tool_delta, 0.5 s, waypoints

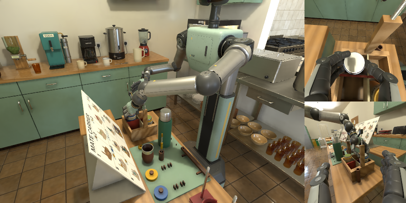R -74 494 1083, -8 3 -100, -100 1 8, 126, tips 0 -75 145, 23 74 147, 0 74 147, -23 74 147. L -135 563 880, -30 75 59, 90 2 43, 47, tips 0 31 145, 23 -20 145, 0 -34 147, -23 -32 147. Base. Camera 682, 0 48 88, 100 0 0

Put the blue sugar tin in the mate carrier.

R500500500 L492500508500500500485t500486497i500500500m500513497r500510498 B500500500
